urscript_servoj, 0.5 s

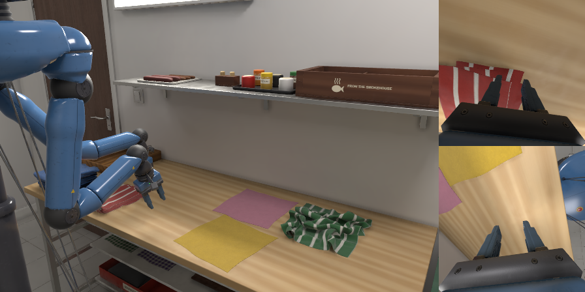R joints 1 -20 132 0 -92 -74, 372 -216 109, 34 0 -94, -90 29 -33, 48. L joints -17 29 66 0 -95 -162, 583 59 55, 0 0 -100, 1 -100 0, 43. Torso joints 742. Base. Camera -545 -1106 724, 80 52 -30, 54 -84 -2
servoj([0.0127, -0.3556, 2.3082, 0.0045, -1.6049, -1.2894]) # right
rq_move(126) # right
servoj([-0.3051, 0.5082, 1.1461, -0.0006, -1.6526, -2.8300]) # left
rq_move(139) # left
set_torso([0.742])
set_base([0.000, 0.000, 0.0000])

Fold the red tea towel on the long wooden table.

servoj([0.0154, -0.3553, 2.3075, 0.0060, -1.6044, -1.2919]) # right
servoj([-0.2944, 0.5073, 1.0606, -0.0010, -1.5663, -2.8409]) # left
set_base([0.001, -0.001, -0.0006])
